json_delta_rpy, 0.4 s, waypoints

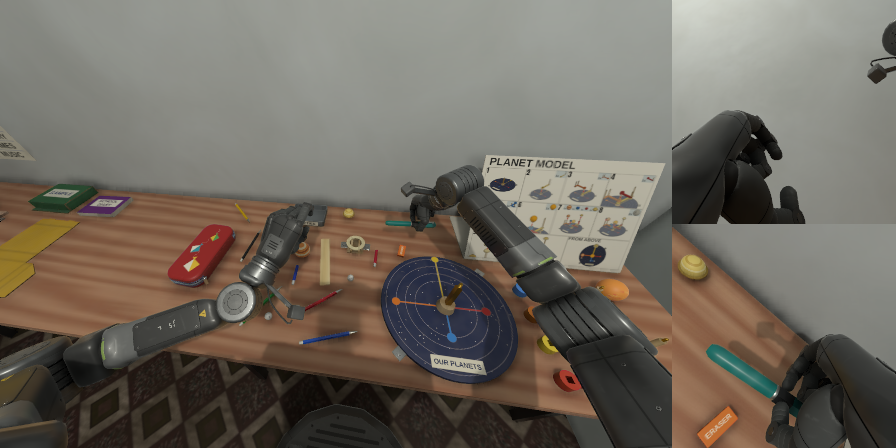R 652 -144 64, -13 5 -99, 98 15 -12, 5, tips 18 32 107, 18 60 108, 6 43 72, -10 40 64, -21 40 58. L 504 137 196, 92 -24 -30, -24 25 -94, 17, tips 17 -24 106, 17 -70 107, 6 -44 74, -10 -40 66, -22 -39 60. Head 9 38. Camera 138 14 553, 70 12 -70, 15 -99 -2

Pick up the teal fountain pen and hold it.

{"right": {"position": {"x": -103.3, "y": 88.5, "z": 68.4}, "rotation": {"roll": 3.2, "pitch": 17.8, "yaw": -14.6}, "grip": 0.00, "thumb": {"thumb_x": 0.5, "thumb_y": 4.1, "thumb_z": -1.8}, "index": {"index_x": 1.0, "index_y": -5.1, "index_z": -1.7}, "middle": {"middle_x": -0.1, "middle_y": -0.1, "middle_z": 0.7}, "ring": {"ring_x": -0.1, "ring_y": 0.1, "ring_z": 0.3}, "little": {"little_x": 0.7, "little_y": -0.1, "little_z": 0.2}}, "left": {"position": {"x": 0.4, "y": -28.6, "z": 1.4}, "thumb": {"thumb_x": 0.0, "thumb_y": -0.2, "thumb_z": -0.8}, "index": {"index_x": 0.0, "index_y": -0.1, "index_z": 0.1}, "middle": {"middle_x": -0.2, "middle_y": -0.1, "middle_z": 0.6}, "ring": {"ring_x": -0.1, "ring_y": 0.1, "ring_z": -0.9}, "little": {"little_x": 0.3, "little_y": 0.0, "little_z": 0.2}}}
